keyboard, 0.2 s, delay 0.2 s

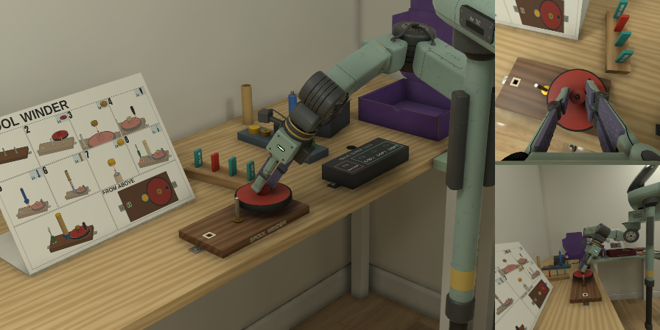R -2 714 1542, -48 83 29, 51 0 86, 27. Base. Camera 796, -2 40 92, 100 5 0

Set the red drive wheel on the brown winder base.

> d1 f4 x8
